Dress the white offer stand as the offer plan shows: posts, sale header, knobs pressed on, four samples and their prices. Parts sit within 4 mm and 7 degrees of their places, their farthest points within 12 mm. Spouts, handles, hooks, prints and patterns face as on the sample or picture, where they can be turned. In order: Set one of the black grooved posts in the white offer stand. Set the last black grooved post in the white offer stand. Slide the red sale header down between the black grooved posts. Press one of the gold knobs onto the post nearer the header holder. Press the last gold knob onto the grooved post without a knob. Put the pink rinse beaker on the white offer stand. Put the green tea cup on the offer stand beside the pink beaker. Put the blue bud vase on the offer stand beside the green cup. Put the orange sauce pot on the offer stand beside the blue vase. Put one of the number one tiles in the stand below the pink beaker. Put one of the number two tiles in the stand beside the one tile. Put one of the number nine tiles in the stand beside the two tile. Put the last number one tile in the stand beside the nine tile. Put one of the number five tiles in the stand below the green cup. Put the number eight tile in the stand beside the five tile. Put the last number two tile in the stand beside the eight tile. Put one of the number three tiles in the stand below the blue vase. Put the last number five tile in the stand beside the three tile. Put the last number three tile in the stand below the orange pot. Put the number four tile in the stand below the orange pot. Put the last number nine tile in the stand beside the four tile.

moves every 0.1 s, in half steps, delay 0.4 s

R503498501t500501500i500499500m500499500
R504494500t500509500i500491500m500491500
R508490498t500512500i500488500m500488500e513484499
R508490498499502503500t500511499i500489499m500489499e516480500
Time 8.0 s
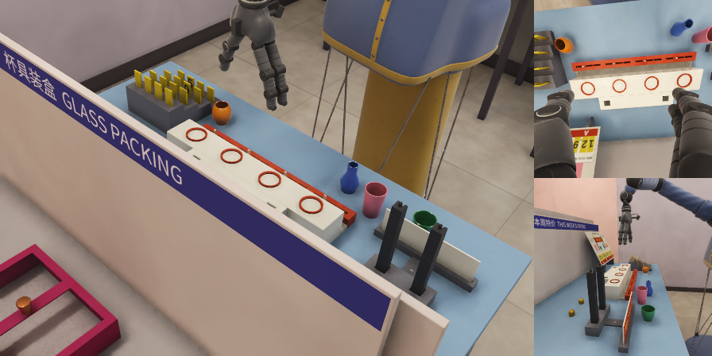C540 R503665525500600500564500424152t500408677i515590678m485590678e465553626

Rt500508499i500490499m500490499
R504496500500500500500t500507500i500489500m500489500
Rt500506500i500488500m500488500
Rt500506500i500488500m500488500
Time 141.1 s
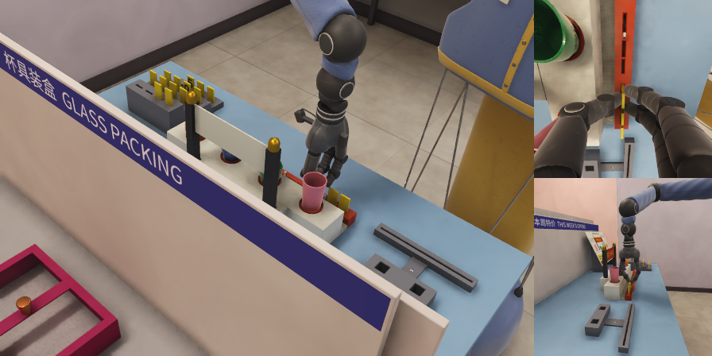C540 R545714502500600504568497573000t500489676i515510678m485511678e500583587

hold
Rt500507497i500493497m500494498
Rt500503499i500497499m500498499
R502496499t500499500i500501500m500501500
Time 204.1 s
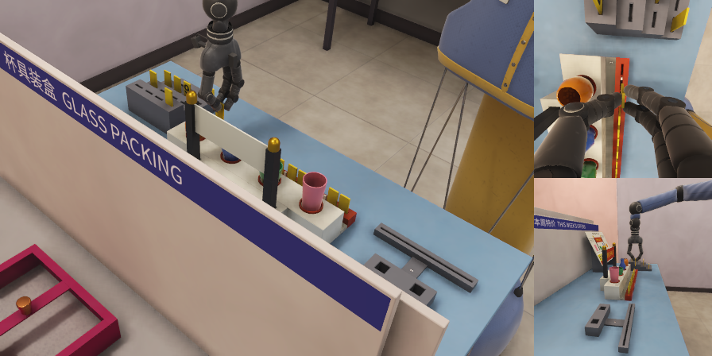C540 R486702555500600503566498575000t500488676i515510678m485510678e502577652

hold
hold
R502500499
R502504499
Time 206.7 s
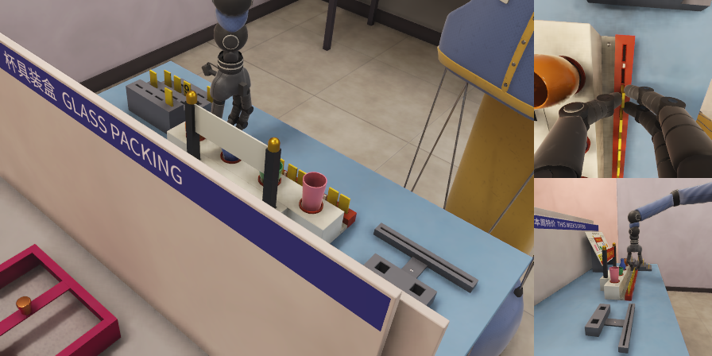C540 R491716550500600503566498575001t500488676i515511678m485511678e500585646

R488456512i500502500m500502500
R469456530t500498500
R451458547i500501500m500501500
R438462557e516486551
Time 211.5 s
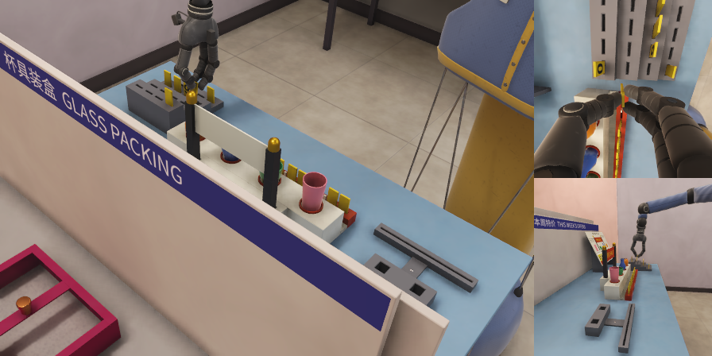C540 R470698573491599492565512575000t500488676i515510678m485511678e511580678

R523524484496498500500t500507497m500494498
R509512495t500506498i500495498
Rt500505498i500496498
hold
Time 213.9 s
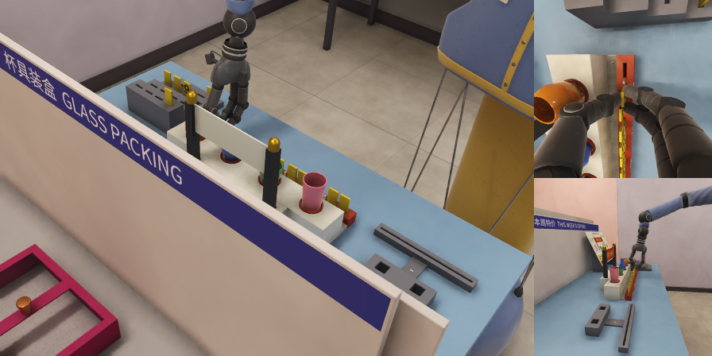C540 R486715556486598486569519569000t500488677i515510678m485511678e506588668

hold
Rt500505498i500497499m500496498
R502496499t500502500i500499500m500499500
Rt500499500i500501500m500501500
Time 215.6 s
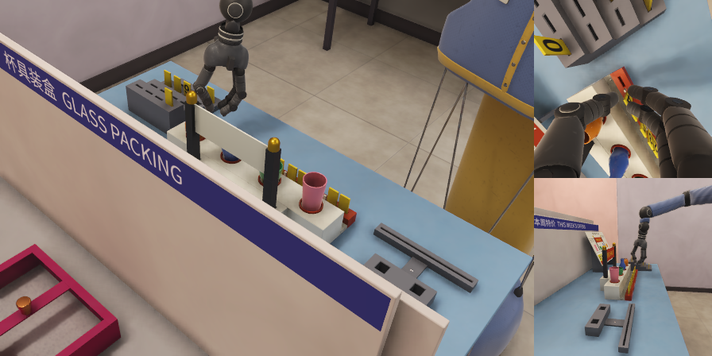C540 R482707563484598491596518521012t500482677i515517678m485517678e508585672

R480492530495564496500e505504513
R482492529495566496500e504504507
R483492531497566495500
R481492532497564495500
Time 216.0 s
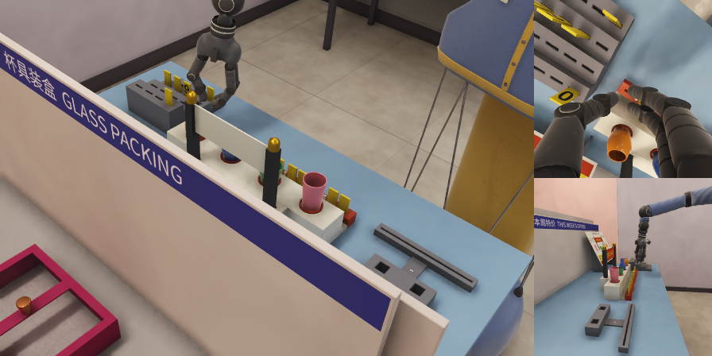C540 R477705570484599496595514472012t500482677i515517678m485517678e509586674

R481494532497564495500
R480494530497564495500e503506510
R481494532497564495500e504504511
R480494530496564498500e505508513
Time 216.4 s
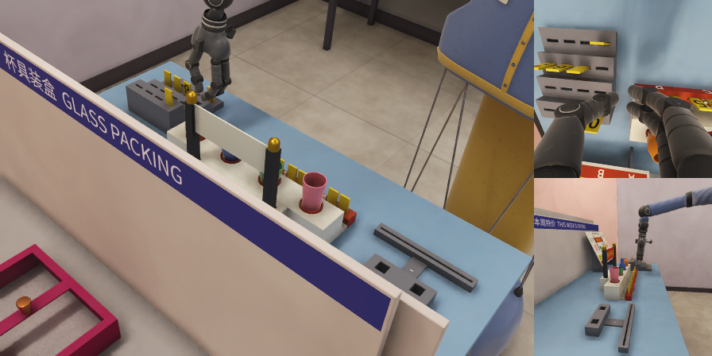C540 R473704577487599500571509430013t500482677i515517678m485517678e510586677

R481496532495566496500e506510515
R481496532497566495500
R481498532497564495500e505498509
R480500530495564496500e507492512
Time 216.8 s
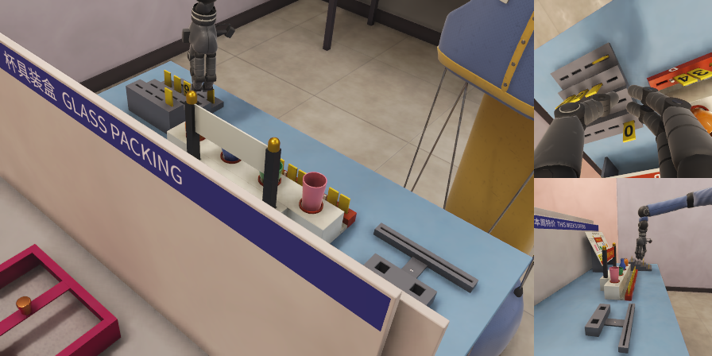C540 R468703584491600502529504405013t500482677i515517678m485517678e511587680

R480498530495564496500e507496512
R483502531495562496500
R487508526498556497500
R492510518498546497500
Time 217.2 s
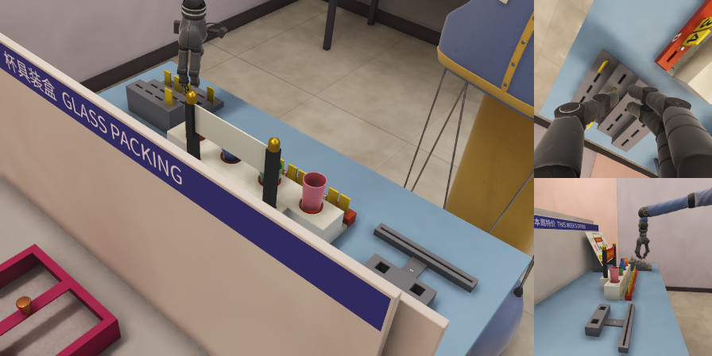C540 R464703591496600502480501402013t500482677i515517678m485517678e512588683

R500506507499526498500
hold
hold
hold
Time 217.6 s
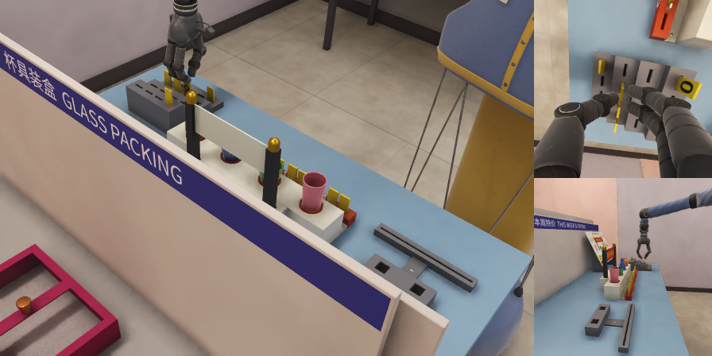C540 R460705597500600500440500420013t500482677i515517678m485517678e514589686

R502508499
R502520499498498501500
R503526501
R503524501t500506499i500496500m500496500
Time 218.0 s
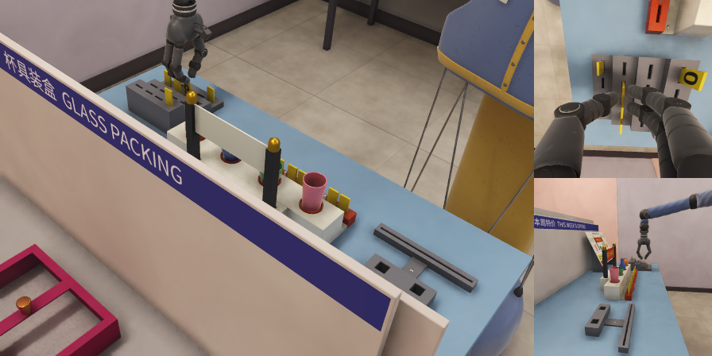C540 R460706598500600500434500425013t500482677i515517678m485517678e514590687

R503514498m500495500
R503504498t500506500i500496500m500495500
Rt500505500i500495500m500495500
R503498501t500502500m500495500
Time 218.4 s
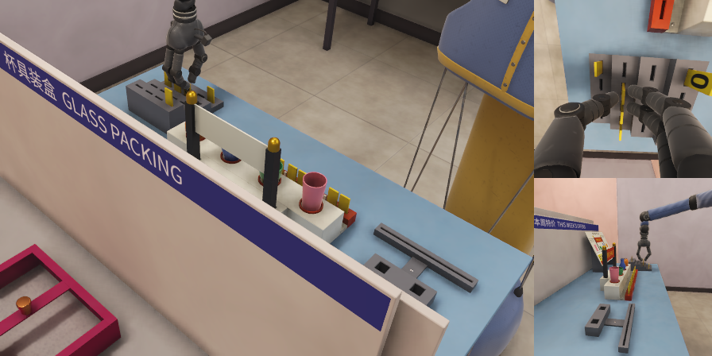C540 R460711598500600500435500424012t500482677i515517678m485517678e514592687

Ri500499500m500498499
R502494499t500505497i500497498m500496498
R502484499t500510496i500495497m500494497e499494498
R503470498500498500500t500510495i500493497m500493497e500486496
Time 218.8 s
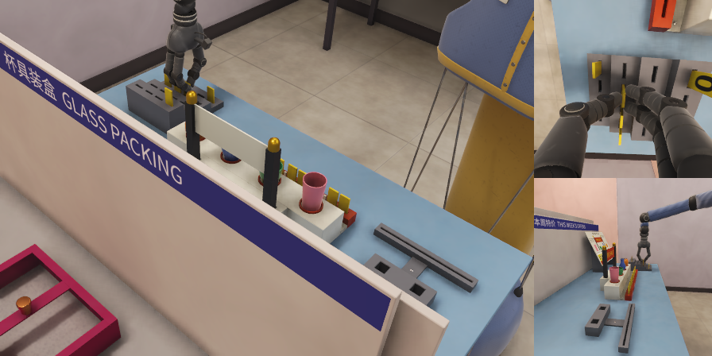C540 R460712598500600499435499424002t500488677i515512678m485512679e514592686

R505462497500484500500
R507460496500466500500t500509496
R507462489500450500500m500493497
R512470481502438499500
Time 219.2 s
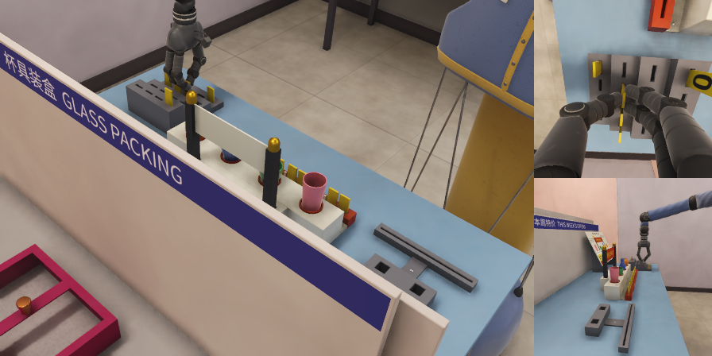C540 R459710598500600499435499424000t500489676i515512678m485511678e514592687

R515476475502434499500e491484480
R518480471500434500500e492486482
R518484471500434500500e492486482
R518488471500432500500e491490480
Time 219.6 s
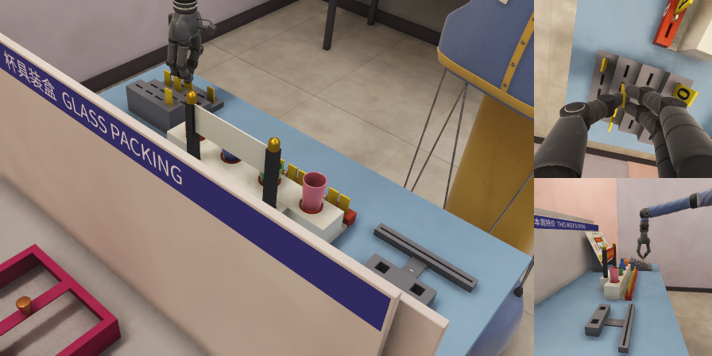C540 R460703596500600499460499409000t500489676i515512678m485511678e515589687

R520490470500432500500e489486474
R520492470500434500500
R519492468500434500500
R519494468499432498500
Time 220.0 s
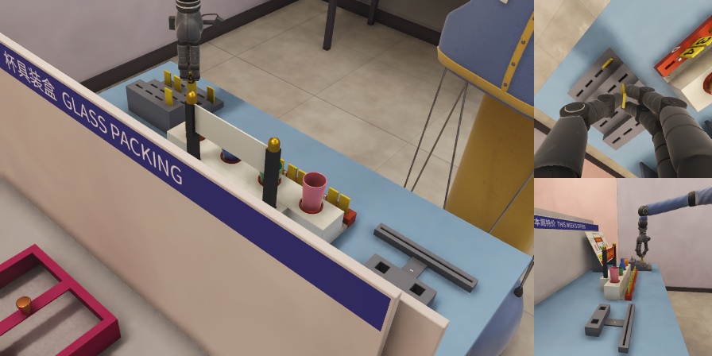C540 R464700590501600500509499400000t500489676i515512678m485511678e513585683

R519496468499434498500
R516496468500434500500e488488468
R516498468500434500500e489486469
R519498468500434500500e490490471
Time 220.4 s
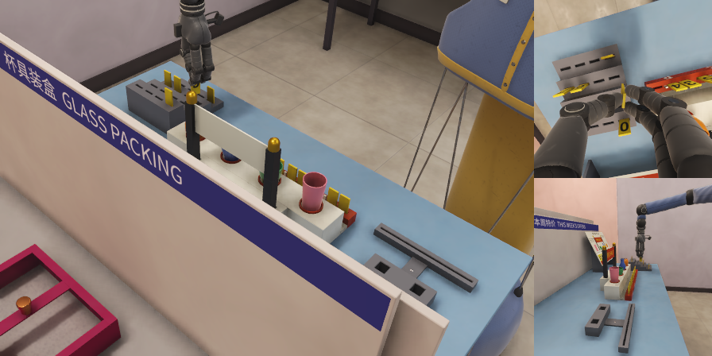C540 R467699583501600500557499418000t500489676i515512678m485511678e511582678

R521502469500432500500e490492471
R520502470498432501500e491492473
R520504470498434501500
R518506471500434500500
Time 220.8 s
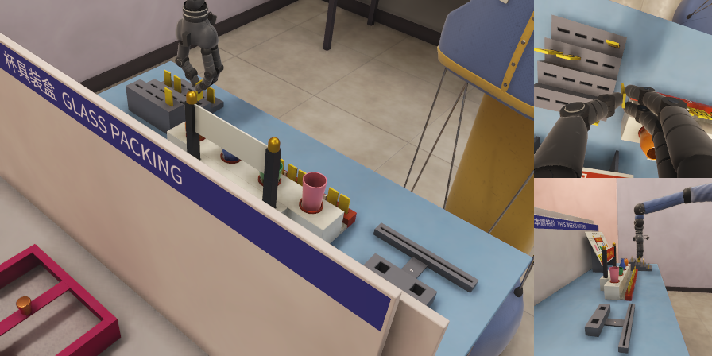C540 R470699577502600501590498456000t500489676i515512678m485511678e509579672

R518510471500434500500
R518512471500434500500e491494468
R516516477499434498500e493492472
R515518478499434498500
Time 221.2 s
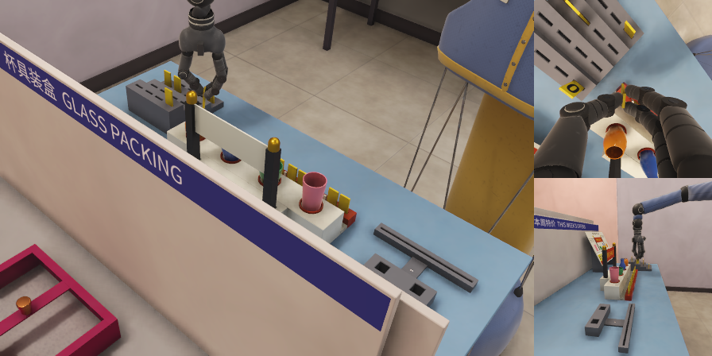C540 R474700570502600502600498505000t500489676i515512678m485511678e507577666

R512522484500440500500
R507518489498450501500
R504510495498472501500
hold
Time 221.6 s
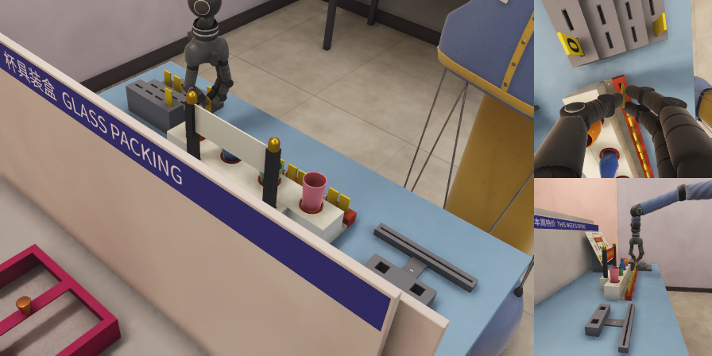C540 R477704564502600502585497553000t500489676i515512678m485511678e505575659

R504496500
hold
hold
R502502499
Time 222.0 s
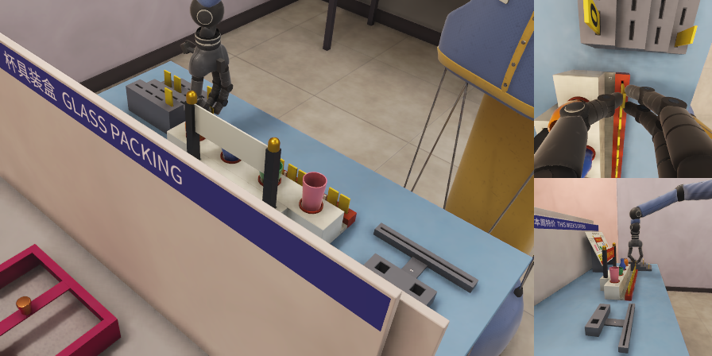C540 R478708562501600502565497576000t500489676i515512678m485511678e503575655

R502506499501498502500
R503508501
R503508501
R502508499500498500500
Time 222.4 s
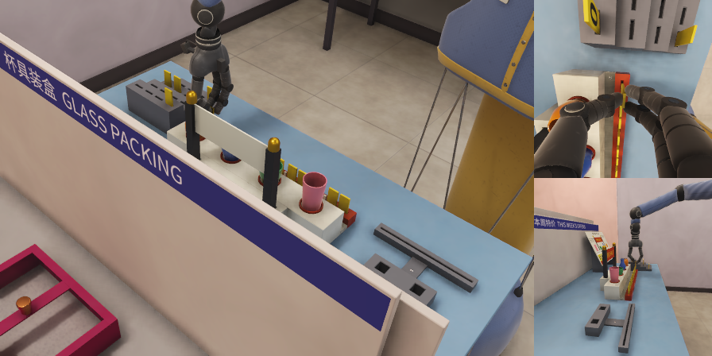C540 R478708562501600502565498576000t500489676i515512678m485511678e503576655

R502508499
R502508499
R503508501
R504508500e497524502
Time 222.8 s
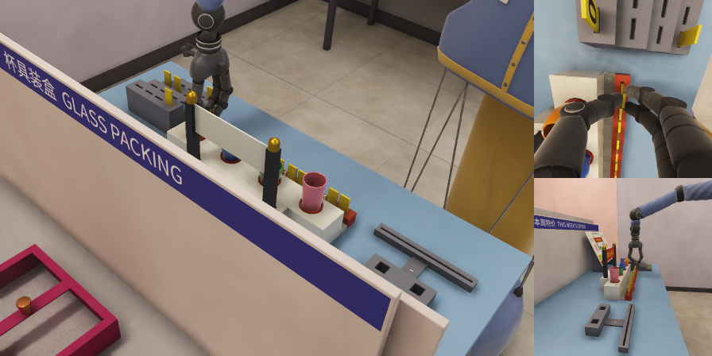C540 R478710562500600503565498576000t500489676i515512678m485511678e503577655

R502508499e497522502
R502508499e496520498
R502508499e496520498
R502508499e497518499
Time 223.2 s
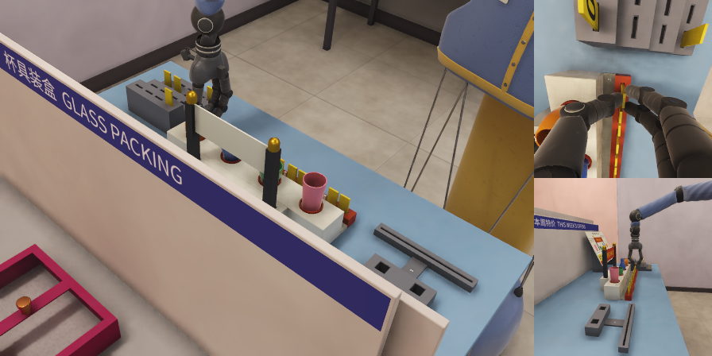C540 R478713562501600503564497577000t500489676i515512678m485511678e503578654

Re498512501
hold
hold
hold
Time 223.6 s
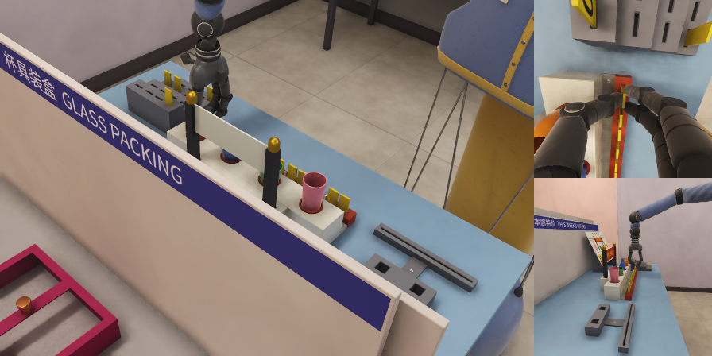C540 R478715562501600503564497577000t500489676i515512678m485511678e502582654

R504496500t500505498i500495498m500495498
R504494500t500501500i500499500m500499500
Rt500499500i500501500m500501500
R502492499t500498500i500503500m500503500
R502484499t500497500i500504500m500504500
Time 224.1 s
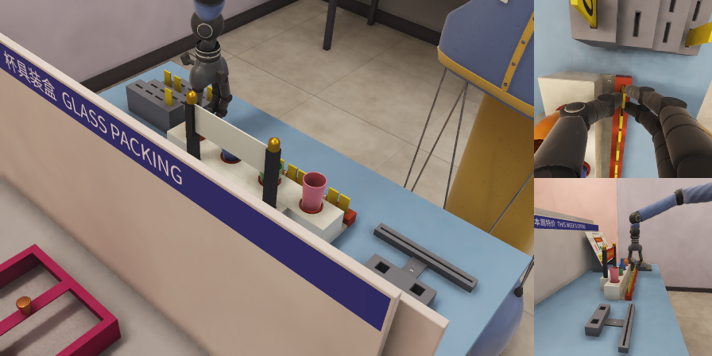C540 R477716562501600503564497577000t500489676i515512678m485511678e502583655

R503474501t500501500i500499500m500499500
R503462505t500493500i500506500m500505500
R505448513t500485500i500514500m500513500
R512434528t500477500i500522500m500521500
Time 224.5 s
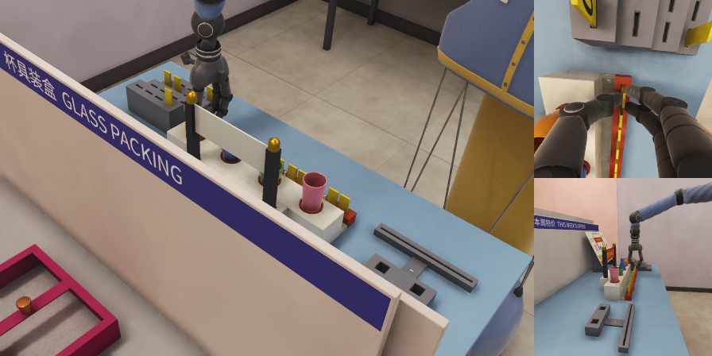C540 R478715562501600503564498577003t500488677i515514678m485513678e502582655

R517428541500502500500t500480500i500518500m500520500e522476554
R519426552i500511500e527476563
R521428555500502500500e530482568
R519440552e528490564
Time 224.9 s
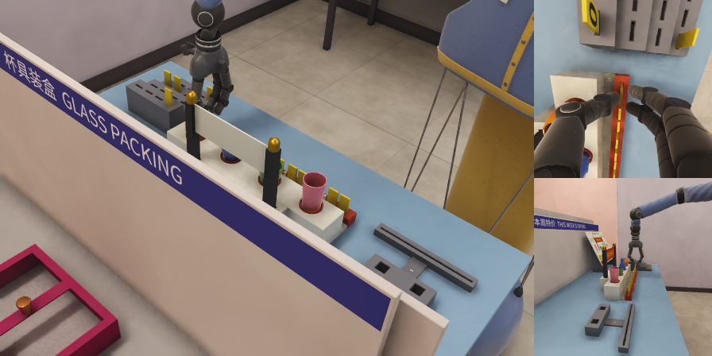C540 R478708564500600503564498577016t500480677i515520678m485518678e503579658

R515454542500502500500e523496547
R511474531
R509492520
hold
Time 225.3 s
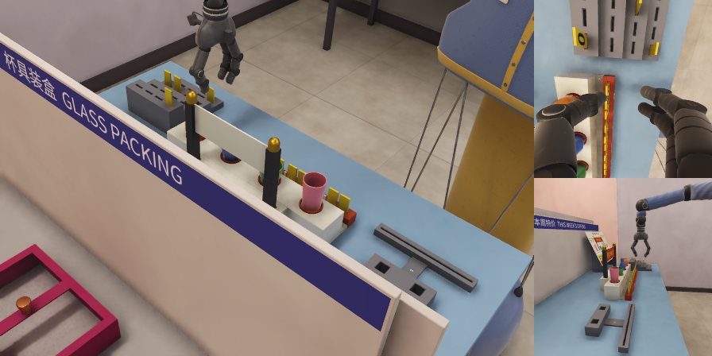C540 R481692574500600502565499576054t500461677i515537678m485537678e510574672

R503498501
hold
hold
hold
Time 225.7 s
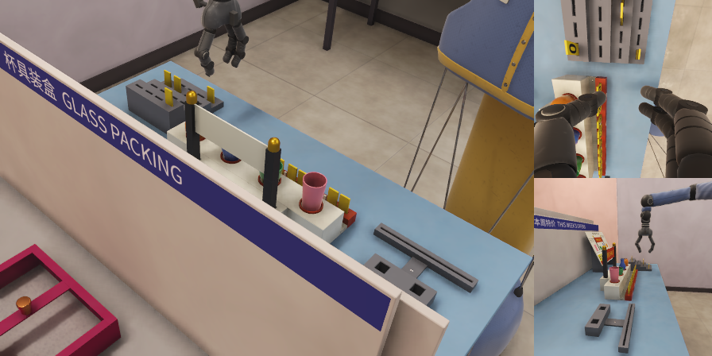C540 R484687581500600501566499575055t500461677i515538678m485538678e514574681

hold
hold
hold
hold
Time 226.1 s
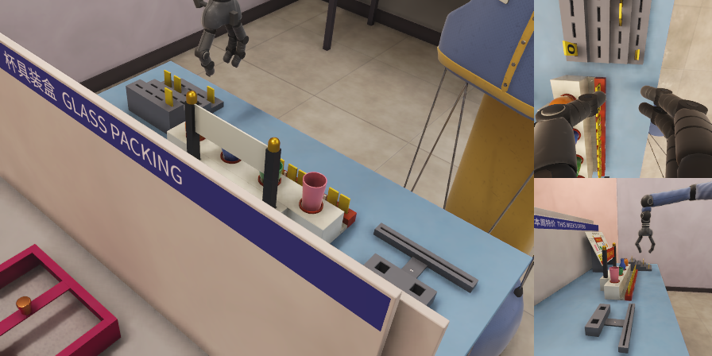C540 R484687582500600501566499575055t500461677i515538678m485538678e514574681

hold
hold
hold
hold
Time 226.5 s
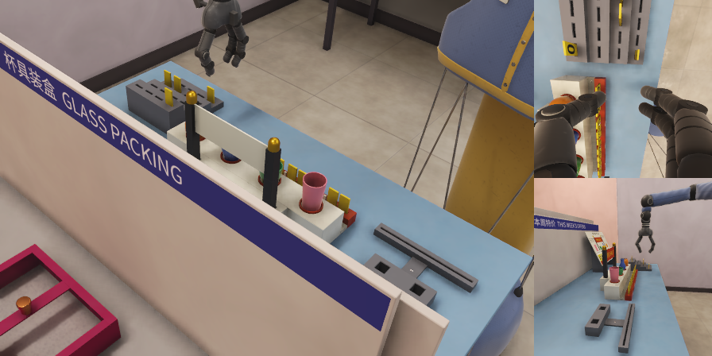C540 R484687582500600501566499575055t500461677i515538678m485538678e514574681

hold
hold
hold
hold
